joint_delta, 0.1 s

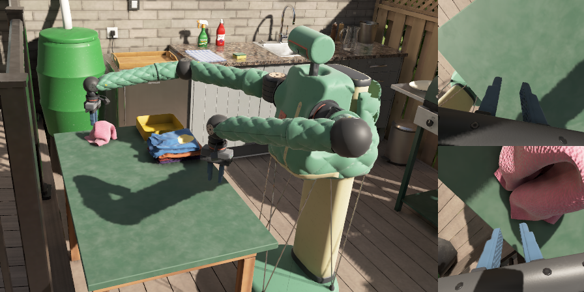R joints 87 62 -96 58 -87 81 -154, 858 -775 864, 0 0 -100, 50 87 0, 27. L joints 123 51 -122 130 -78 74 -64, 588 200 1010, 0 0 -100, 71 -70 0, 30. Torso joints 624. Base. Camera 1231 1521 1856, -40 -81 -44, -91 41 7

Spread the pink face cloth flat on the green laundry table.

R480501500510500480508500 B500500500
